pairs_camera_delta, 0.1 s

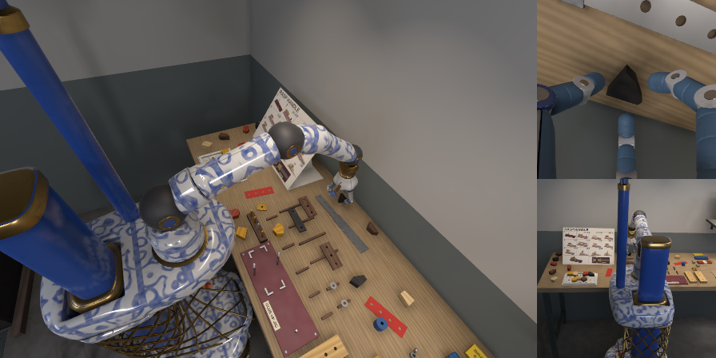R 314 69 1037, 11 61 79, -31 -73 61, 47, tips 0 -31 147, 27 16 146, -27 16 146. Base. Camera 842, 4 -68 -74

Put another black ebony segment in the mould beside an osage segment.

position x=+3 y=+1 z=+4 rotation rx=+0.1 ry=-2.0 rz=-2.2 grip=-3 thumb thumb_x=+0 thumb_y=+3 thumb_z=+0 index index_x=-2 index_y=-1 index_z=+0 middle middle_x=+2 middle_y=-1 middle_z=+0 | base forward=+0 left=+0 turn_left=+0.0
